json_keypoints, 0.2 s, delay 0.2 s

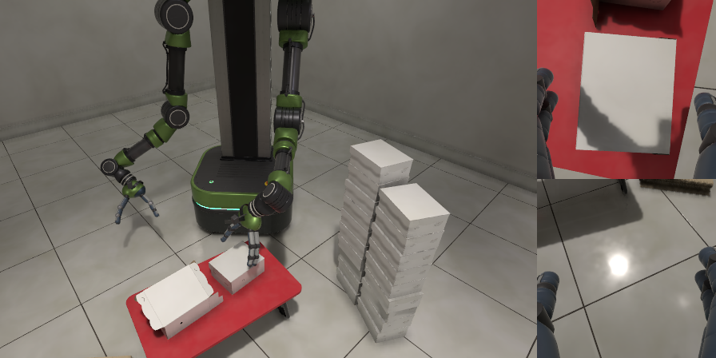R 390 -391 237, 72 28 -63, 39 -92 5, 126, tips 0 -75 146, 12 74 147, -12 74 147. L 620 54 307, 36 -33 -87, -68 -73 0, 126, tips 0 75 145, 12 -74 146, -12 -74 147. Camera 1405 204 1093, -84 -5 -54, -6 100 0
{"right": {"points": [302.7, -424.0, 312.8, 360.9, -323.9, 233.3, 418.5, -458.0, 240.9], "thumb": [0.0, -74.8, 145.6], "index": [11.5, 73.6, 146.7], "middle": [-11.5, 73.6, 146.7]}, "left": {"points": [577.2, 94.0, 411.5, 570.0, 0.6, 306.8, 670.0, 107.1, 306.8], "thumb": [0.0, 75.2, 145.4], "index": [11.5, -74.3, 146.5], "middle": [-11.5, -73.7, 146.8]}}

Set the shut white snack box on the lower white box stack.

{"right": {"points": [302.7, -424.0, 312.5, 361.0, -323.9, 232.9, 418.5, -458.0, 240.7]}, "left": {"points": [582.2, 87.7, 377.9, 577.4, -6.6, 273.8, 675.6, 101.6, 273.9], "index": [11.5, -74.1, 146.5], "middle": [-11.5, -73.8, 147.0]}}
